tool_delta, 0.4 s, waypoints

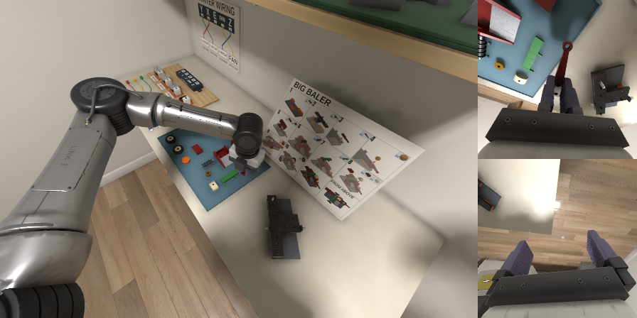R 351 287 -118, 0 100 0, 83 0 -55, 94. L 22 498 320, -1 100 0, 87 1 -49, 13. Base. Head 34 54. Camera 605, 0 81 59, 100 0 0

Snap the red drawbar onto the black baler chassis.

R500500500 L472611509500500444487 B500500500
